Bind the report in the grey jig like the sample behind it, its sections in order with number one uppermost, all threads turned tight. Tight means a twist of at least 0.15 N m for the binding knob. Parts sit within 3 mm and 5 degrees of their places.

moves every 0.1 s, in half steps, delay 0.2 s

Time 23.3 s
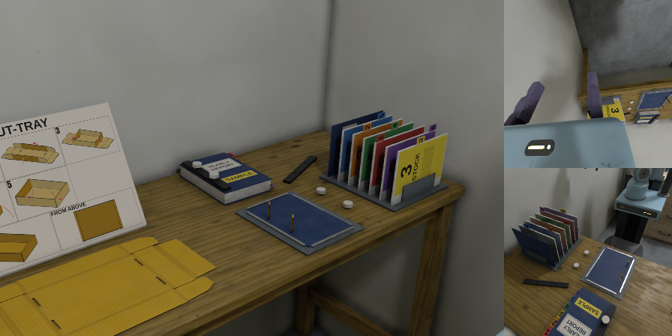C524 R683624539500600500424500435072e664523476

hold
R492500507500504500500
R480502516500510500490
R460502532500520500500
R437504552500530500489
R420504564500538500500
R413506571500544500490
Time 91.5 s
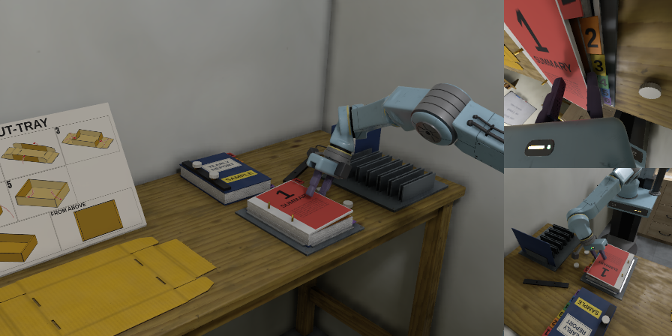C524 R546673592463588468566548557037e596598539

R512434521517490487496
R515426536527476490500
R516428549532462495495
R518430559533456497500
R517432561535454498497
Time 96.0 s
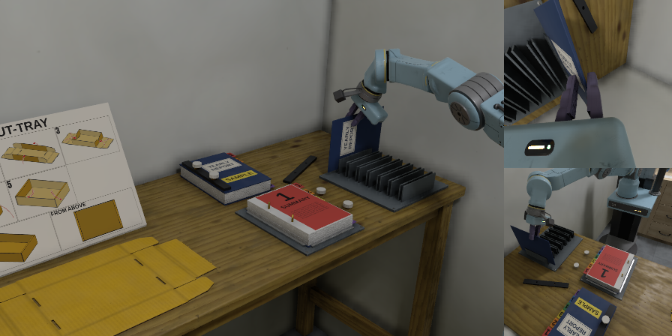C524 R571644655466585540445448565015e621597560

R502480498500498500500
R508490493497500497500
R516496483490500492500
R525496473485500486500
R530496468483500484500
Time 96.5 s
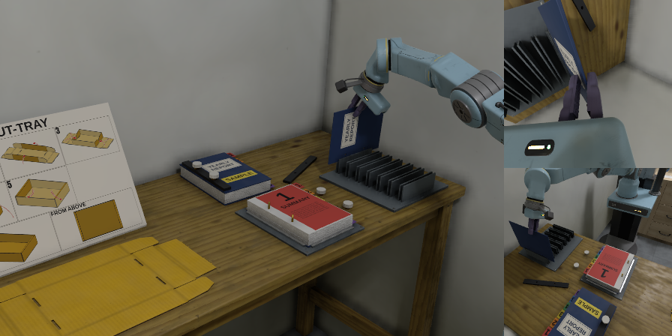C524 R571637654467586538444450566012e622596560

R530492466483500484500
R525472471488500489500
R523448470495498495500
R505436468505488497500
R477434464517476496500e470434452
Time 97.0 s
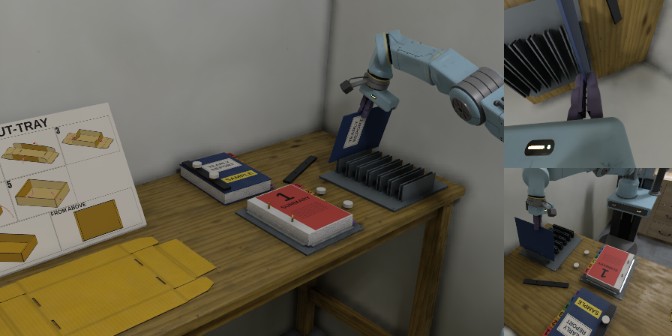C524 R577638648479595524438468572003e622594560

R445448461528462494500
R420470464534448495500
R413486468536444494500
R423516487535448489500
R421518488535450489500
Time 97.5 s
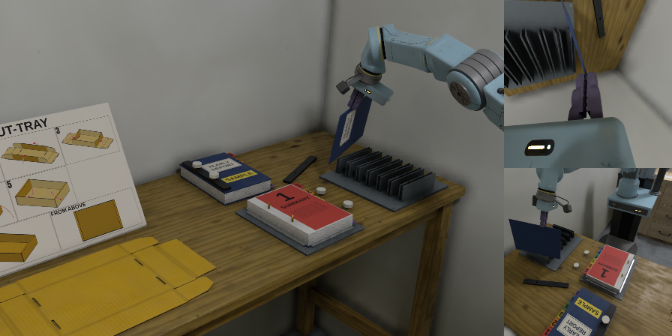C524 R567630641476590537418461542002e615583550

R420514484537450490500
R421516485537450492500
R421516485535450491500
R429514486533454491500
R437512488530460492500
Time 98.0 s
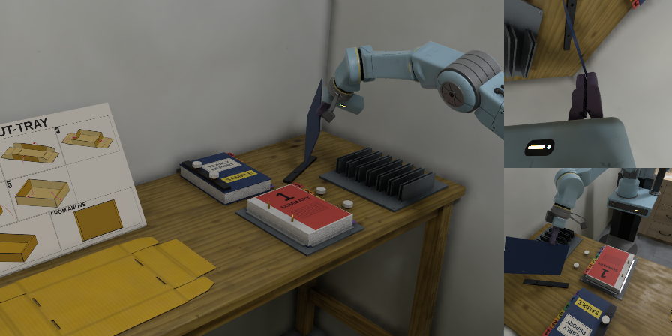C524 R546635638463578550408465486002e608582543

R455508492521472497500
R473504494513482499500
R488502497506492499500
hold
hold
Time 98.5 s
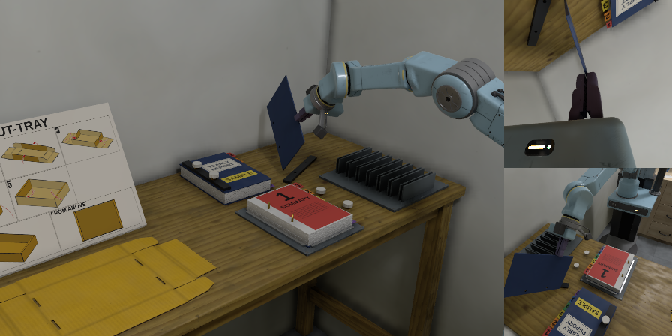C524 R534637635452570553414475455002e606586543

R500500500500500500500
hold
R502498498498498498500
R507496495497498497500
R512494492495496497500
R517492487491494494500
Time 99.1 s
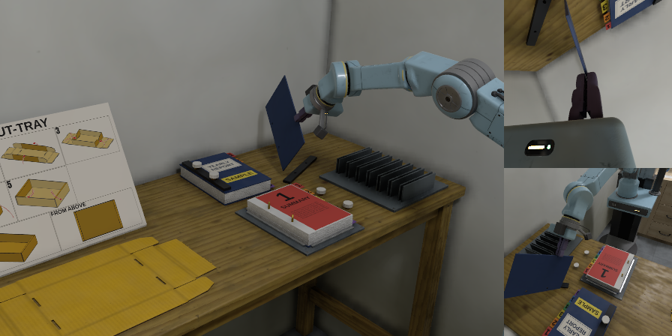C524 R533637635452570553415476454002e606586543

R521492486490494492500
R522492484490494492500
R522494484488494491500
R524494485488494491500
R524494483488494491500
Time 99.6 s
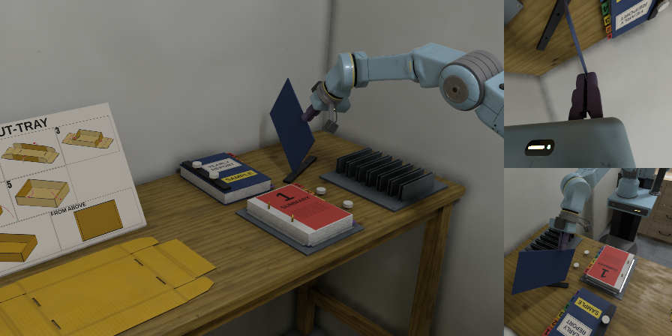C524 R539636631454578543415478452002e609581544

R525496481488492489500
R524500483488492489500
R526502483488492489500
R529502482488492491500
R529504482488494491500
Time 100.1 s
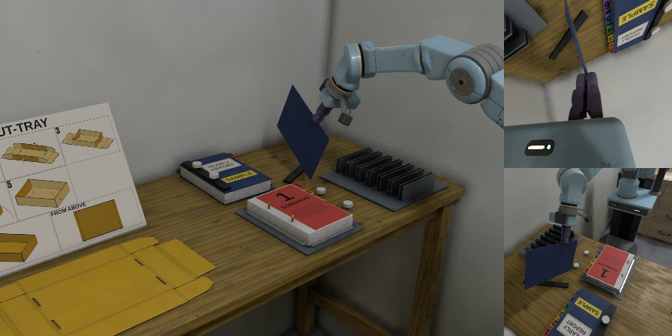C524 R545635627459585532417479449002e612578544

R527504481488494489500
R525504481486492489500
R527502481486492491500
R529502482488492491500
R529502482488492489500
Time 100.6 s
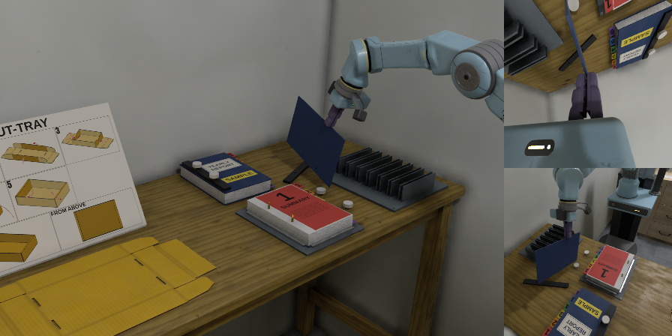C524 R553636621467593517418481445002e615576545

R529502482488492489500
R526506483488494491500
R524506483490494492500
R522510484492496492500
R520514486493496494500
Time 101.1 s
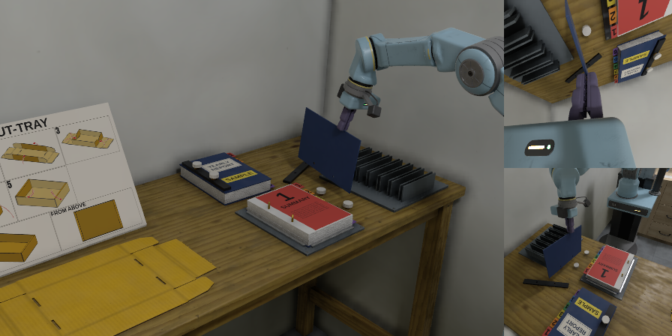C524 R560637616475597504420482442002e617575546

R517516487493496496500
R517516489495498497500
R514516493497498497500
R512514494498498498500
R509510496
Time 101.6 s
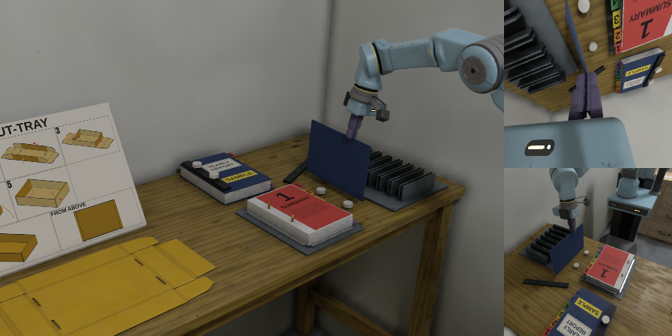C524 R565641613479598497421482441002e618573546

R505504497
R502500498498500500500
R500500500
hold
hold
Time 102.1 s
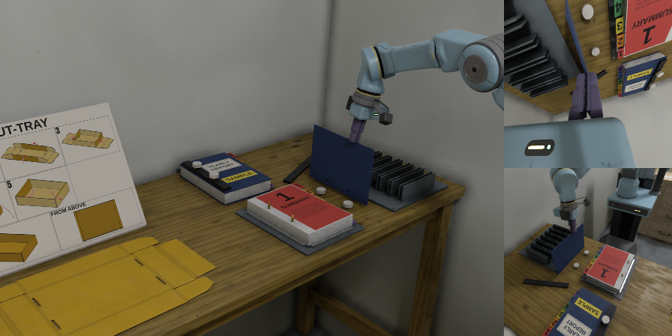C524 R567643612480598496422482441002e619573546

hold
R500502500502500498500
R500506500
R500508500501500496500
R500508500
R500506500
